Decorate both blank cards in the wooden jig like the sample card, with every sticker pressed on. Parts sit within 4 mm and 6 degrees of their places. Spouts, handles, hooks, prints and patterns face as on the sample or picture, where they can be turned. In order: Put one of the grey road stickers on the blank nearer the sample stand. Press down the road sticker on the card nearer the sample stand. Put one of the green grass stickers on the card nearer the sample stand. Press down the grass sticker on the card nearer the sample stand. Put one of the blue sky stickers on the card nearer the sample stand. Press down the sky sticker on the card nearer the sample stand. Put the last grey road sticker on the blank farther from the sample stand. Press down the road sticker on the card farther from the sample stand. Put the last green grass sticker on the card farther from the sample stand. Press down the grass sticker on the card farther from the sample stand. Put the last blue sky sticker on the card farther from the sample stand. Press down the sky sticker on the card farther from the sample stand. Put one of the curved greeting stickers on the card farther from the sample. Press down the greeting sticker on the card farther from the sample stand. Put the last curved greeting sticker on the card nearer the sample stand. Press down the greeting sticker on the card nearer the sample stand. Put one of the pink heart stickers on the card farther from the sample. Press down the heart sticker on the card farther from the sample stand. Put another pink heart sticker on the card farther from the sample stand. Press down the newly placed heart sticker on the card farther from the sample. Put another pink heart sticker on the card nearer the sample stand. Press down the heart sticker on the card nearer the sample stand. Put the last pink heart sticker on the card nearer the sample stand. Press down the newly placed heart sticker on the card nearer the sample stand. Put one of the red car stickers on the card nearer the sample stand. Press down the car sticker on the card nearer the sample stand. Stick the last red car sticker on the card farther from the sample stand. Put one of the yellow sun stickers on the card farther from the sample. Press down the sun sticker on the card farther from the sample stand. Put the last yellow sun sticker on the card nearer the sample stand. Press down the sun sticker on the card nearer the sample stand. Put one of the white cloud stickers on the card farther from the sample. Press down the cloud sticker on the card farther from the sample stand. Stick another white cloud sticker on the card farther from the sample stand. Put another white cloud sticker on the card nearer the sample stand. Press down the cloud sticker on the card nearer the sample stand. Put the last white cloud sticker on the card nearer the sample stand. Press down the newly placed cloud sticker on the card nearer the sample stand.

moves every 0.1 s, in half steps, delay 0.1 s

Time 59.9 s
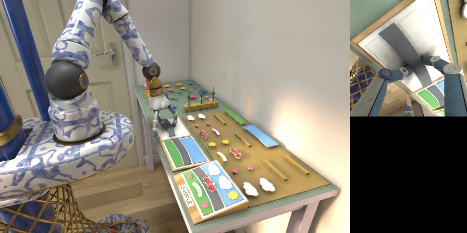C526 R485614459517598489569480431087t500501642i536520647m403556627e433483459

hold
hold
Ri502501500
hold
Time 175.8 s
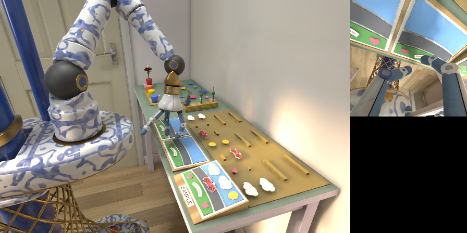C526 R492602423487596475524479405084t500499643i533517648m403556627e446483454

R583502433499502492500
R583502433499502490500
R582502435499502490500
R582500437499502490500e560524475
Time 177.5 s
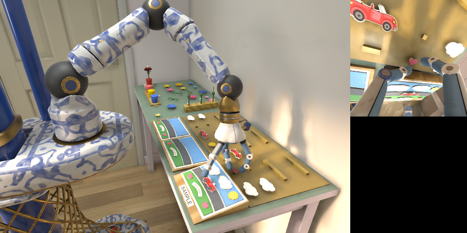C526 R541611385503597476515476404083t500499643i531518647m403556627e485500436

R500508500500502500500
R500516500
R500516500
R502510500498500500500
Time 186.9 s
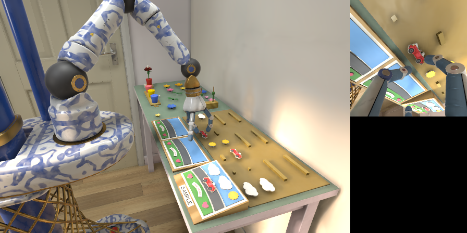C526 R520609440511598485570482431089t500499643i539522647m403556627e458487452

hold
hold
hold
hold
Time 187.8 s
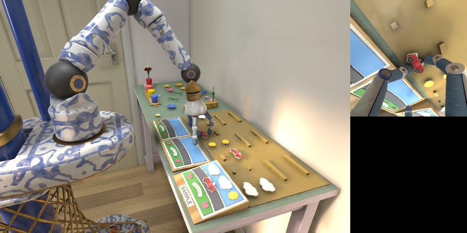C526 R522613441514598488573482434089t500499643i539522647m403556627e461489452

R500502500
hold
hold
Ri497499500
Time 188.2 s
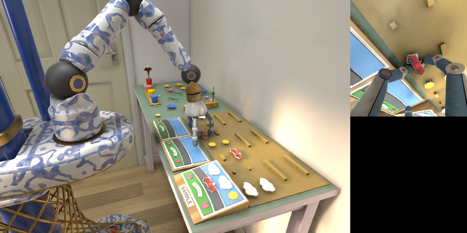C526 R522614441514598488573482434089t500499643i539522647m403556627e462490452

hold
Ri497499500
Ri497499500
Ri497498500
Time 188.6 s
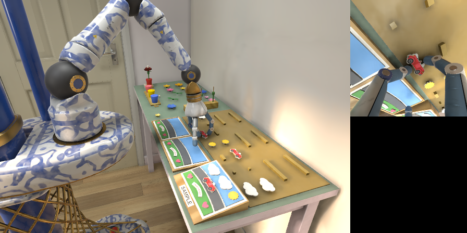C526 R522614441514598488573482434088t500499643i537521647m403556627e462490452

hold
Ri497498500
Ri496498499
hold
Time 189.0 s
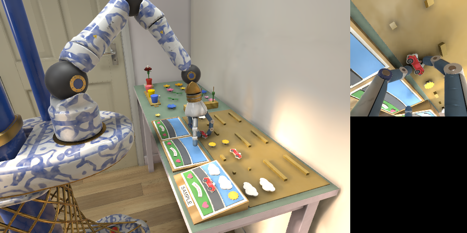C526 R522614441514598488573482434087t500499643i536520647m403556627e462490452

hold
Ri497499500
Ri499500500
hold
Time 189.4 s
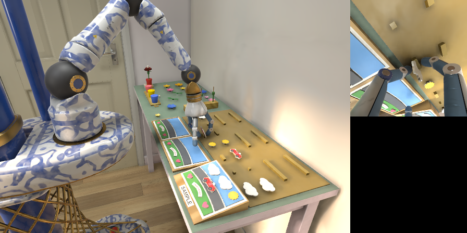C526 R522614441514598488573482434084t500499643i532519646m403556627e462490452

Ri501500500
hold
hold
hold
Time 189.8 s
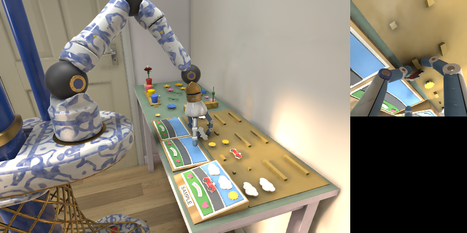C526 R522614441514598488573482434084t500499643i532519646m403556627e462490452

hold
hold
hold
hold
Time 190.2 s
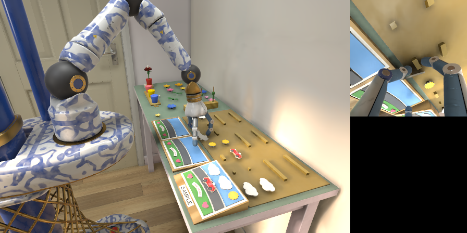C526 R522614441514598488573482434084t500499643i532519646m403556627e462490452

hold
hold
hold
hold
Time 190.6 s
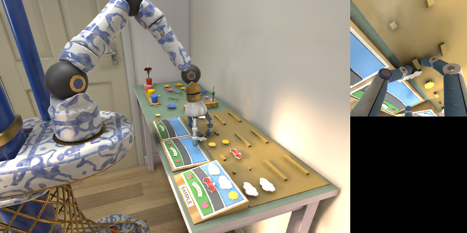C526 R522614441514598488573482434084t500499643i532519646m403556627e462490452

hold
hold
hold
hold
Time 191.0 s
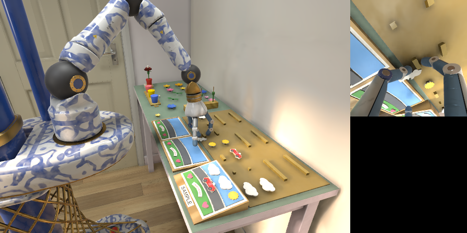C526 R522614441514598488573482434084t500499643i532519646m403556627e462490452

hold
hold
hold
hold
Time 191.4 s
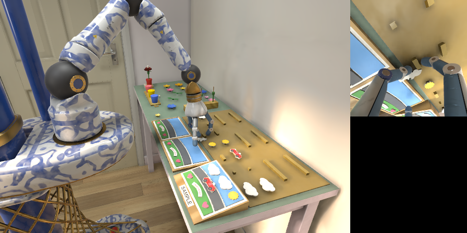C526 R522614441514598488573482434084t500499643i532519646m403556627e462490452

hold
hold
hold
R500498500
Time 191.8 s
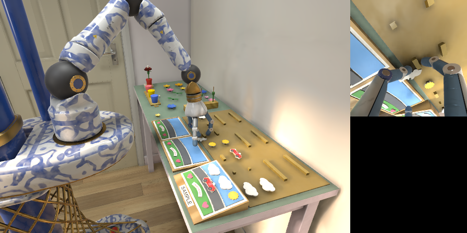C526 R522614441514598488573482434084t500499643i532519646m403556627e462490452

R500496500
R500494500
R500494500
R500492500500504500500
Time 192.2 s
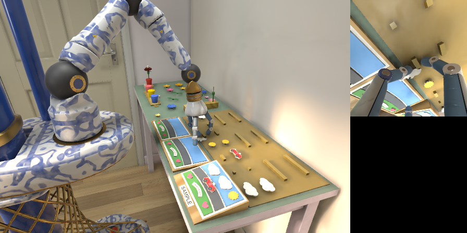C526 R522613441514598488573482434084t500499643i532519646m403556627e462489451

R500492502500508500500
R499490504500520500500
R499490504500532500500
R497490506500538500500
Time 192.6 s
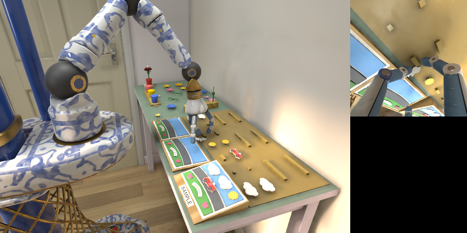C526 R522612441512598487566482427084t500499643i532519646m403556627e460489453

R497490506500540500500
R496490501500540500500
R494492499500540500500
R492494497500538500500
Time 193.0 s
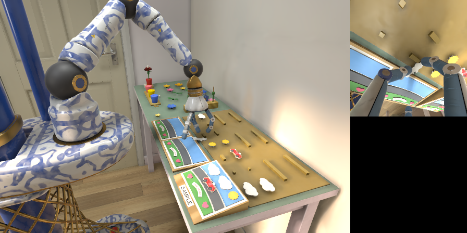C526 R521610442508598484543482411084t500499643i532519646m403556627e457492457

R492496497500538500500
R493498493500540500500
R493500493500540500500
R493500495500538500500
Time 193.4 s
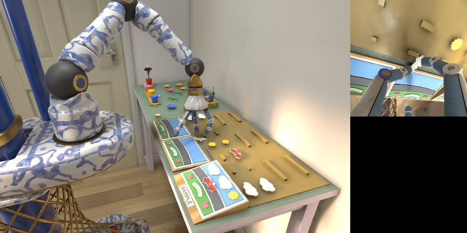C526 R519609441503598482515482403084t500499643i532519646m403556627e456494459

R493500495498538500500
R497500495500540500500
R497502495500540500500
R499502496500538500500
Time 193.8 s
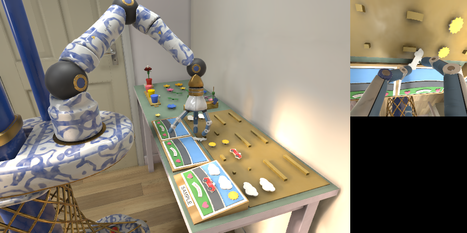C526 R518609440498598482487482402084t500499643i532519646m403556627e456497461

R500502498500538500500
R500504498500540500500
R502506498500540500500
R504506501500538500500e507522509
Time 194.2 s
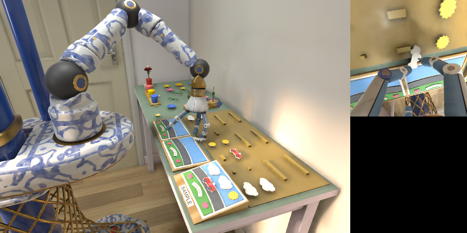C526 R518610440493598483460482410084t500499643i532519646m403556627e458500463

R504506501500538500500
R506504501500538500500
R506502501500536500500
R504502501500524500500
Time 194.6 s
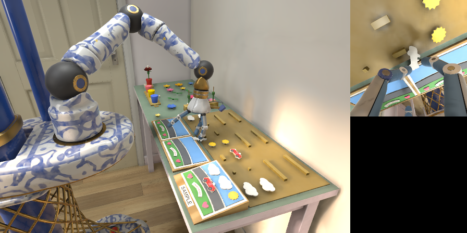C526 R519611440488598486437482425084t500499643i532519646m403556627e460504464

hold
hold
hold
Ri510506500
hold
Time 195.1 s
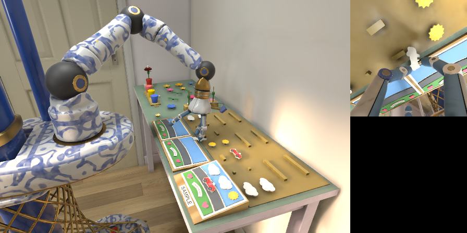C526 R519611440487598487432482429084t500499643i533519646m403556627e461505464

hold
hold
hold
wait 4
R497506504500496500500
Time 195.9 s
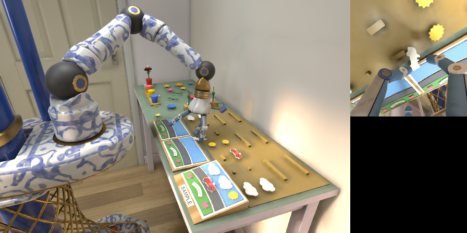C526 R519611440487598487432482429092t500499643i542524646m403556627e461505464

R493512507502494500500
R493514505502494500500
R498512502
R500510500
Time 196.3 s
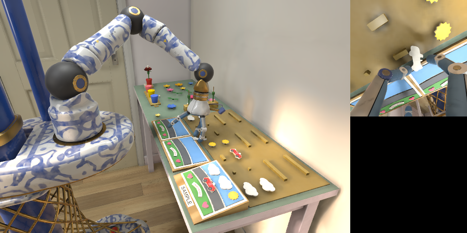C526 R518614441488598487434482427092t500499643i542524646m403556627e460505464

R500508502
R500504502
R500502502
R500500502
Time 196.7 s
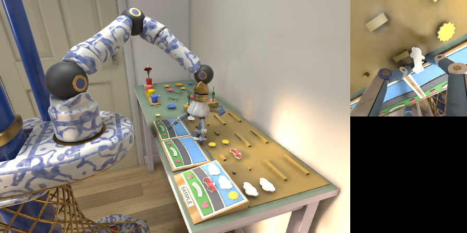C526 R518615441488598487434482427092t500499643i542524646m403556627e461506465

R499500504
R499500504
R499500504
hold
